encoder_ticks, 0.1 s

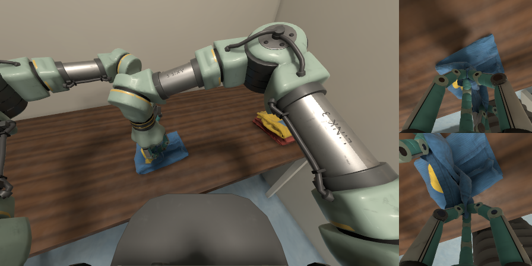R joints 113 -9 -102 94 -101 86 23, 396 156 904, 13 5 -99, -59 -80 -12, 2, tips 0 -6 147, 8 6 144, -8 8 148. L joints 108 38 -107 90 -100 99 -45, 525 204 905, -6 -10 -99, 44 -90 6, 3, tips 0 13 144, 7 -1 147, -8 -1 146. Torso joints 248. Base. Head 0 45. Camera 107 2 1286, 70 0 -71, 0 -100 0
3334,1943,890,3123,896,3026,2304,2,0,-6,147,8,6,144,-8,8,148,3282,2479,829,3077,914,3176,1532,3,0,13,144,7,-1,147,-8,-1,146,248,0,0,2048,2047,2560

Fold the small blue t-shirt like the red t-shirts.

3337,1933,858,3114,887,3038,2289,43,0,27,121,-24,-14,114,30,-17,109,3247,2485,855,3071,922,3129,1543,40,0,-13,127,-32,18,109,30,18,109,248,0,0,2048,2047,2560
